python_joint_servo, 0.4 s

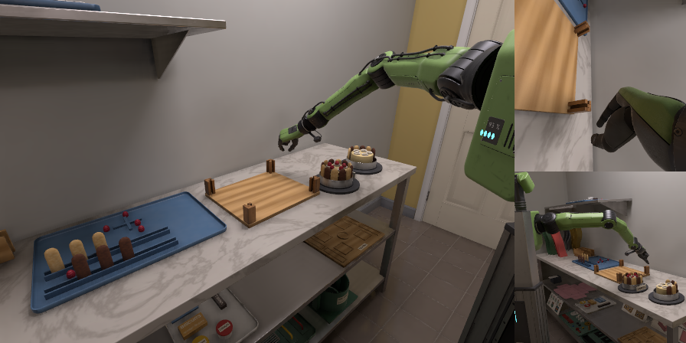R joints -46 95 68 -5 71, 414 -736 946, 6 -58 -81, 100 4 5, 6, tips 15 32 124, 15 62 125, 6 44 74, -10 40 66. Torso joints 739. Base. Camera 480 408 1323, 6 -92 -39, -100 -5 -3
arm.servo_j([-0.800, 1.658, 1.193, -0.079, 1.236])
arm.gripper.move(0.006)
arm.move_thumb(0.015, 0.032, 0.124)
arm.move_index(0.015, 0.062, 0.125)
arm.move_middle(0.006, 0.044, 0.074)
arm.move_ring(-0.010, 0.040, 0.066)
torso.move(0.739)
base.move(0.000, 0.000, 0.000)

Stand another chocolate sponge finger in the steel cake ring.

arm.servo_j([-0.794, 1.652, 1.183, -0.068, 1.230])
arm.move_middle(0.007, 0.044, 0.074)
torso.move(0.738)
base.move(0.016, 0.000, 0.046)
